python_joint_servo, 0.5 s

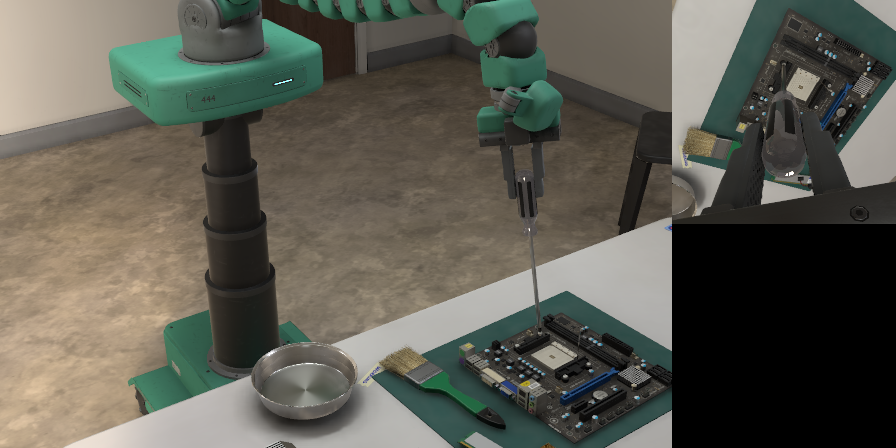R joints -26 31 13 -6 2 33 47, 830 100 244, 20 2 -98, 70 69 16, 27. Torso joints 394. Camera 1759 -755 846, -77 44 -46, 52 85 -4
arm.servo_j([-0.448, 0.537, 0.223, -0.096, 0.041, 0.573, 0.817])
arm.gripper.move(0.027)
torso.move(0.394)

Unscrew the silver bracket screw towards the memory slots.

arm.servo_j([-0.375, 0.585, 0.187, -0.176, 0.091, 0.634, -0.148])
arm.gripper.move(0.000)
torso.move(0.391)
